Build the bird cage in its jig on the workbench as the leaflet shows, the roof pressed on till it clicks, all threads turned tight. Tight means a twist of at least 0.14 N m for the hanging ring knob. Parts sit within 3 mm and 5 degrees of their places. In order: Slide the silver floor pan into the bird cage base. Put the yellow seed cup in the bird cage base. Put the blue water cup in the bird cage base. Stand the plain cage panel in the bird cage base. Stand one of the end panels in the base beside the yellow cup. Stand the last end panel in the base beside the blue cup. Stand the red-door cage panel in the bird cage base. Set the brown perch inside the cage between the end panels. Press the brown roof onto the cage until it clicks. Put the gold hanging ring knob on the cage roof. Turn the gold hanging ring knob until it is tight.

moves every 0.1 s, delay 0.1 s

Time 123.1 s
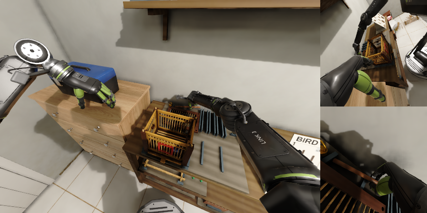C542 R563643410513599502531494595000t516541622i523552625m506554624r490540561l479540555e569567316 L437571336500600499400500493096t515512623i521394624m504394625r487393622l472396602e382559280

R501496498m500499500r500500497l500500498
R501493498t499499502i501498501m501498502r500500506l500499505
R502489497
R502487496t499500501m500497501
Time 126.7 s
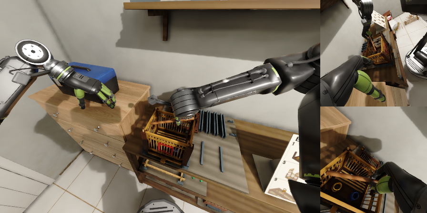C542 R522593333500600499535501594000t515542624i524551625m506550625r490543556l478542551e586520305 L437571336500600500400500493096t515512623i521394624m504394625r487393622l472396602e382559281

hold
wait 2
R501500499
hold
hold
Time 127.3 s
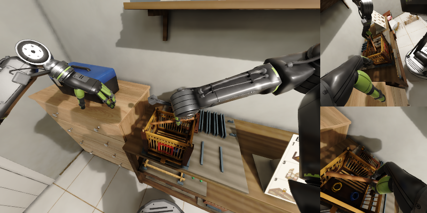C542 R522593333500600499535501594000t515541624i524550626m506550625r490543556l478542551e586520305 L437571336500600499400500493096t515512623i521394624m504394625r487393622l472396602e382559281

hold
R501506500501502501500
R501513500501504503500e497506504
R501516500501504503500
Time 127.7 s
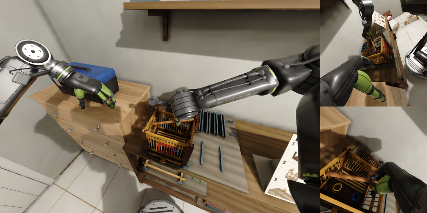C542 R522595333499600500536500593000t515541624i524550626m506550625r490543556l478542551e586521305 L437571336500600500400500493096t515512623i521394624m504394625r487393622l472396602e382559281

R501515500501504503500
R501515499501505504500
R501514499502505504500
R501513499502506503500
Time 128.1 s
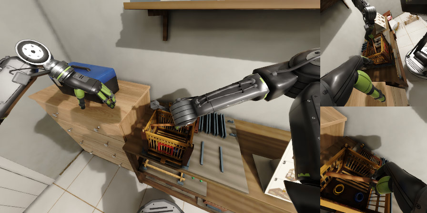C542 R522602333493600502543501590000t515541624i524550626m506550625r490543556l478542551e585525307 L437571336500600499400500493096t515512623i521394624m504394625r487393622l472396602e382559281

R501511499501507503500
R500510498501508503500
R500510498501508503500
R500509498501508503500
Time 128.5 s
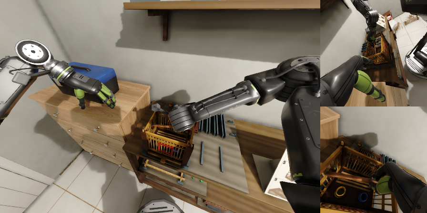C542 R521608333489599505552502585000t515541624i524550626m506550625r490543556l478542551e584529309 L437571336500600499400500493096t515512623i521394624m504394625r487393622l472396602e382559281

R500508498501508503500e494505504
R501505498
R501501498
hold
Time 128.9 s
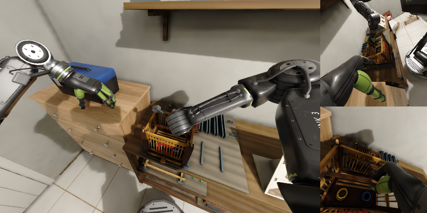C542 R521611333487599507559503580000t515541624i524550626m506550625r490543556l478542551e582532311 L437571336500600499400500493096t515512623i521394624m504394625r487393622l472396602e382559281

hold
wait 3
R501502500500501500500
R501504500
R501506499
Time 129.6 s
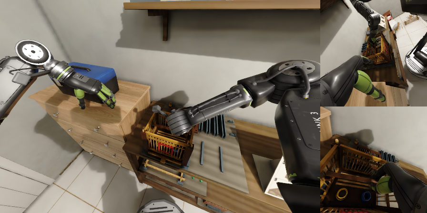C542 R521612333487599507560503580000t515541624i524550626m506550625r490543556l478542551e582532311 L437571336500600499400500493096t515512623i521394624m504394625r487393622l472396602e382559281

R501507499500500501500
R501507499
R502506499
R501505498
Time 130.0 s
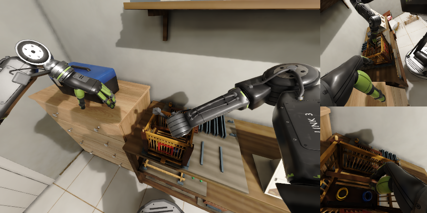C542 R521615333486599507560503580000t515541624i524550626m506550625r490543556l478542551e582534312 L437571336500600499400500493096t515512623i521394624m504394625r487393622l472396602e382559281

R501504499500500499500
R501504499499500498500
R501504499
R501505499499500499500
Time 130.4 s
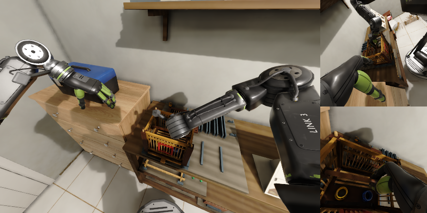C542 R521618333488599505560503580000t515541624i524550626m506550625r490543556l478542551e580536313 L437571336500600499400500493096t515512623i521394624m504394625r487393622l472396602e382559281

R501504499
R501502499500500499500
hold
hold
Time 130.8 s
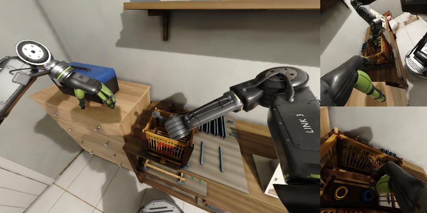C542 R521619333489599505560503580000t515541624i524550625m506550625r490543556l478542551e579537313 L437571336500600499400500493096t515512623i521394624m504394625r487393622l472396602e382559281

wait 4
Rt501504499i499497499m500499499
Rt499500500i500499500m500499500
Rt500498500i500502500m500502500
Rt500496500i500506501m500504500
Rt500490500i501511499m500512500r500499502l500499501
Rt501482499i501521498m500518500r500497503l501498505
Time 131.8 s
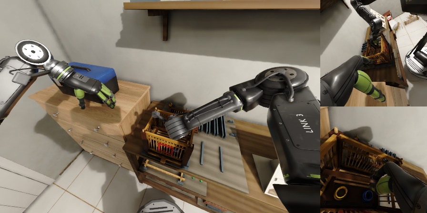C542 R521619333489599505560502580000t514537624i524553626m506552625r490543556l478542551e579537313 L437571336500600499400500493096t515512623i521394624m504394625r487393622l472396602e382559281

Rt501487500i499514498r500498506l500499504
Rt500494500i499509499r500499504l501498504
Rl500499504
Rr500500502l501499504
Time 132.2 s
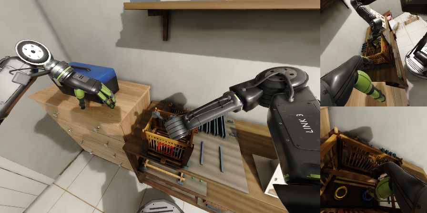C542 R521619333489599505560502580030t515523624i523569625m506569625r490540561l478540555e579537313 L437571336500600500400500493096t515512623i521394624m504394625r487393622l472396602e382559281

Ri500500501r500500502l500501503
Rr500500502l500500502
Ri500499500r500500502l500500501
Rr500500502
Rr500500502
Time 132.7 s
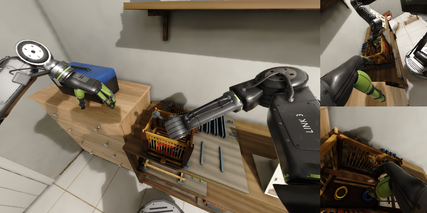C542 R521619333489599505560502580030t515524624i523569625m506569625r490540564l478539559e579537313 L437571336500600499400500493096t515512623i521394624m504394625r487393622l472396602e382559281

R501492499t500496500i500504500m500504500
R501480499e503487496
R501470499e505480493
R501466499e506480492
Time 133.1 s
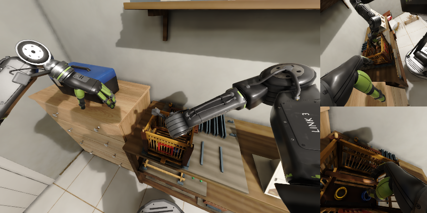C542 R521614333489599505560502580036t515521624i523573625m506573625r490540566l478539560e580534312 L437571336500600499400500493096t515512623i521394624m504394625r487393622l472396602e382559281

R501465502499498500500e509480490
R503465506499496500500
R507470517499488499500
R512479533497476499500
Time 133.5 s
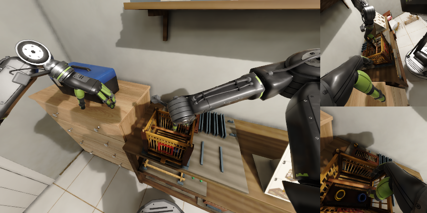C542 R522599335489599503556503583037t515520624i523573625m506573625r490540566l478539560e584525308 L437571336500600499400500493096t515512623i521394624m504394625r487393622l472396602e382559281

R516488543497469498500
R518494545498466498500e529509486
R516502543498466497500
R514509540499466497500
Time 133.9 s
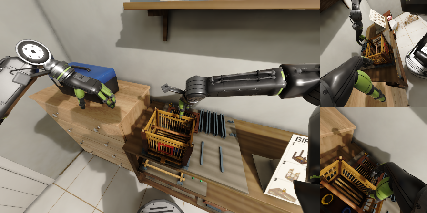C542 R529595355494600494508507599037t515520624i523573625m506573625r490540566l478539560e598528301 L437571336500600500400500493096t515512623i521394624m504394625r487393622l472396602e382559281

R513518537500465497500
R512524534501466497500
R511529530502468498500
R510533526503469500500
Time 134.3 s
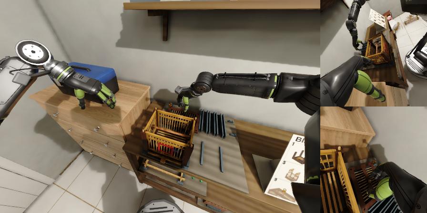C542 R535604371503600493459508591037t515520624i523573625m506573625r490540566l478539560e601538302 L437571336500600500400500493096t515512623i521394624m504394625r487393622l472396602e382559281

R510534522503472501500
R510534519503475502500
R509534517503476502500
R509534517503476502500
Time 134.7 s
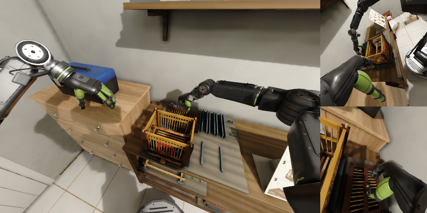C542 R539619380502600498427503568037t515520624i523573625m506573625r490540566l478539560e599553305 L437571336500600500400500493096t515512623i521394624m504394625r487393622l472396602e382559280

R507531514503479502500
R504528508502486502500
R502520503501493501500e488515504
R501509500
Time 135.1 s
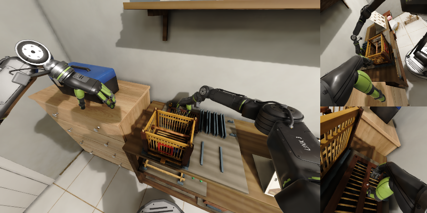C542 R541630385500600500414500551037t515520624i523573625m506573625r490540566l478539560e594563307 L437571336500600499400500493096t515512623i521394624m504394625r487393622l472396602e382559280

hold
hold
hold
hold
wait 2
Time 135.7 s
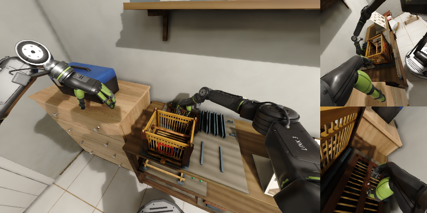C542 R541632385500600500414500551037t515520624i523573625m506573625r490540566l478539560e593564308 L437571336500600499400500493096t515512623i521394624m504394625r487393622l472396602e382559280

hold
hold
R500498499
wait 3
R500507498
R500515498501500500500
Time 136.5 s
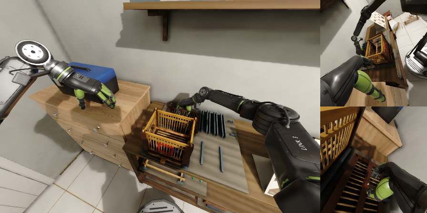C542 R541633385500600500414500551037t515520624i523573625m506573625r490540566l478539560e593565308 L437571336500600499400500493096t515512623i521394624m504394625r487393622l472396602e382559280

R500518498
R500516499
R500509499
hold
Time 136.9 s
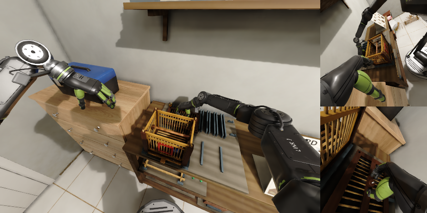C542 R541639385500600501414500551037t515520624i523573625m506573625r490540566l478539560e591569308 L437571336500600499400500493096t515512623i521394624m504394625r487393622l472396602e382559280

hold
Rt500506500i500495500m500496500
hold
Ri500495500
Rt500504500i500495500m500496500
